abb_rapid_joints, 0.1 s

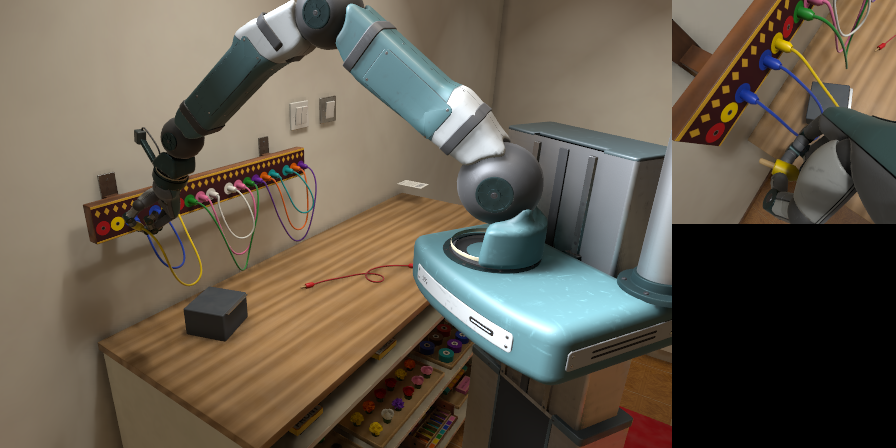R joints 47 43 88 21 112, 550 -477 1128, 80 -4 -60, -53 -52 -67, 3, tips 18 33 106, 18 58 108, 6 45 63. Torso joints 817. Base. Camera 535 530 1506, -36 -86 -37, -92 39 0
MoveAbsJ [46.8,43.0,87.8,21.3,112.1], vmax, fine, tool0;
g_MoveTo 3.1;
Set_thumb [17.9,33.2,106.3];
Set_index [18.3,57.9,108.4];
Set_middle [6.4,44.8,63.1];
Set_torso [816.6];
Set_base [0.0,0.0,0.0];

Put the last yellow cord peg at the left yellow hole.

MoveAbsJ [48.0,51.2,74.4,29.7,122.7], vmax, fine, tool0;
g_MoveTo 0.0;
Set_thumb [19.1,43.8,101.1];
Set_index [20.7,46.1,102.1];
Set_middle [6.5,44.8,63.0];
